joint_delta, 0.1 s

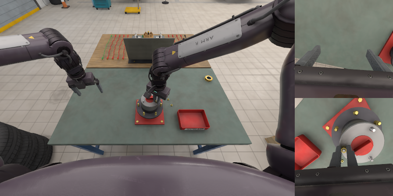R joints 122 10 -134 103 -47 23 -148, 459 -52 182, 0 -1 -100, 54 84 -1, 12. L joints 122 52 -131 98 -72 16 -38, 494 322 216, 0 0 -100, 18 -98 0, 110. Torso joints 784. Base. Head 0 55. Camera 128 2 684, 57 0 -82, 0 -100 0

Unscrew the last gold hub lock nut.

R500499500499499501500510 B500500500 E501500
